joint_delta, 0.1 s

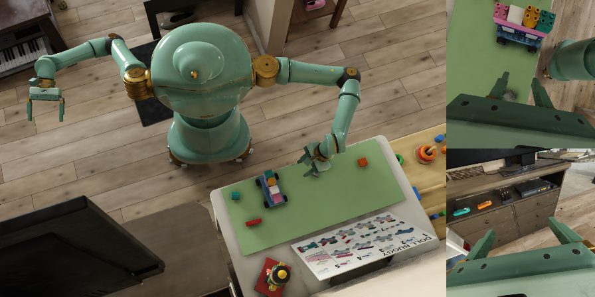R joints -47 17 93 107 -74 74 -86, 182 -641 155, 93 -12 -36, -9 -99 10, 110. L joints 105 83 -80 112 -101 96 -77, 487 357 116, 9 -38 -92, -97 -25 1, 48. Torso joints 143. Base. Camera 937 5 1635, -35 3 -94, 11 99 -1

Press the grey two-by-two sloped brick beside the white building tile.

L495492493454502542356500
